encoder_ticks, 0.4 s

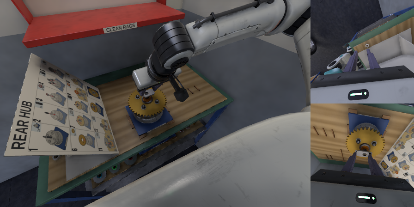R joints 110 43 -102 132 72 -79 87, 446 -133 177, 50 4 -87, -8 100 0, 47. L joints 110 73 -91 112 108 -102 -63, 376 332 224, -3 -10 -99, 97 -25 0, 36. Torso joints 338. Base. Head -24 52. Camera 139 -30 500, 57 -25 -79, -40 -92 0
3298,2539,885,3545,2863,1153,3035,47,3305,2880,1012,3326,3281,885,1336,36,338,0,0,2048,1778,2637

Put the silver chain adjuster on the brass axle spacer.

3274,2539,870,3551,2827,1161,3048,37,3305,2881,1012,3326,3281,885,1337,36,338,0,0,2048,1779,2637
